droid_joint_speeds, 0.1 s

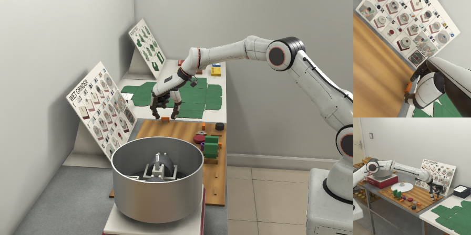R joints 30 49 60 18 49 -79, 792 -330 822, 3 -13 -99, 96 26 0, 27, tips 22 33 177, 22 100 178, 9 62 106, -14 57 94, -30 56 84. Torso joints 398. Base. Camera 266 1207 1541, 27 -87 -41, -95 -30 1

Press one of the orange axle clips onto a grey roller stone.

[0.00, 0.02, 0.04, 0.05, -0.06, -0.02, 0.80, 0.000, 0.000, 0.000, 0.000, 0.000, 0.000, 0.000, 0.000, 0.000, 0.000, 0.000, 0.000, 0.000, 0.000, 0.000, 0.000, 0.000, 0.000, 0.00]
